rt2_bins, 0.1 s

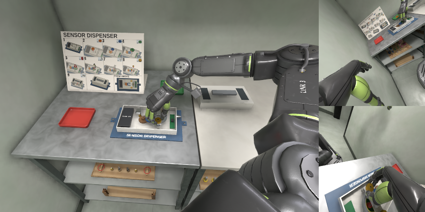R 411 -279 874, 2 0 -100, 14 99 0, 18, tips 16 31 124, 24 65 126, 6 64 126, -10 42 56, -22 42 51. L 267 414 1075, 0 0 -100, -85 53 0, 96, tips 15 12 123, 21 -106 124, 4 -106 125, -13 -107 122, -28 -104 102. Base. Head -36 45. Camera 85 -47 1350, 57 -41 -71, -59 -81 0

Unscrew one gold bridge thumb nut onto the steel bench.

0 129 129 128 127 128 166 245 127 127 128 128 127 128 128 128 128 128 129 127 128 128 128 128 128 128 128 128 128 0 128 128 128 128 128 128 128 128 128 128 128 128 128 128 128 128 128 128 128 128
